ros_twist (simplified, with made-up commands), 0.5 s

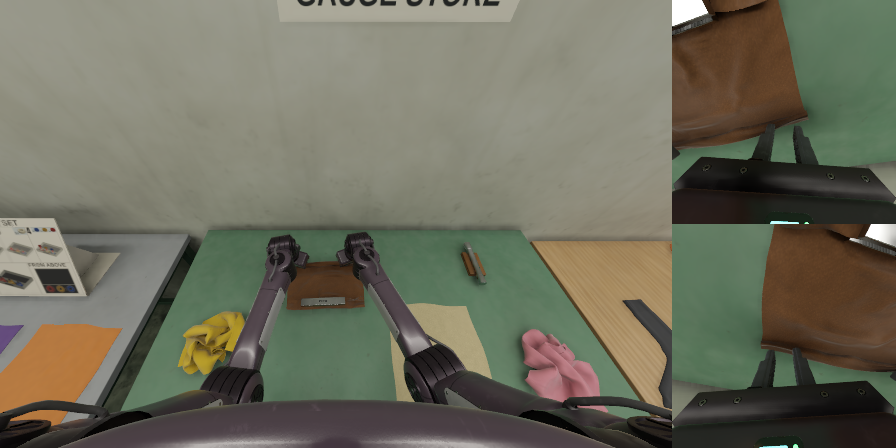R 589 -53 916, 30 6 -95, -36 93 -6, 24. L 580 148 916, 31 -4 -95, 29 95 5, 26. Base. Head 0 49. Camera 134 1 1653, 66 0 -75, 0 -100 0

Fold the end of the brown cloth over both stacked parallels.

right_twist: {linear: {x: 0.005, y: -0.001, z: 0.000}, angular: {x: 0.07, y: -0.06, z: -0.31}}
right_gripper: {position: 0.024}
left_twist: {linear: {x: 0.004, y: 0.001, z: 0.000}, angular: {x: -0.05, y: -0.06, z: 0.31}}
left_gripper: {position: 0.026}
cmd_vel: {linear: {x: 0.000, y: 0.000}, angular: {z: 0.000}}
head: {pan: 0.00, tilt: 0.00}
